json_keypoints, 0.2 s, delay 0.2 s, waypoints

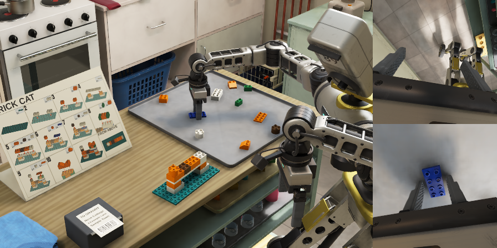R 431 -491 16, 0 0 -100, 8 -100 0, 44. L 319 377 283, 0 0 -100, 0 -100 0, 110. Base. Camera 631 1316 1081, -7 -85 -52, -100 9 0
{"right": {"points": [430.9, -490.0, 136.2, 428.3, -458.7, 16.1, 433.3, -522.4, 16.4]}, "left": {"points": [318.6, 377.3, 402.9, 318.6, 312.3, 282.9, 318.6, 442.3, 282.9]}, "base": [0.0, 0.0, 0.000]}

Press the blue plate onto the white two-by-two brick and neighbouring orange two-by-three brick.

{"right": {"points": [430.8, -490.7, 136.7, 430.1, -480.0, 16.7, 431.9, -500.9, 16.7]}, "left": {"points": [318.9, 377.0, 402.8, 318.9, 312.0, 282.8, 318.9, 442.0, 282.8]}, "base": [-0.6, 0.0, 0.000]}
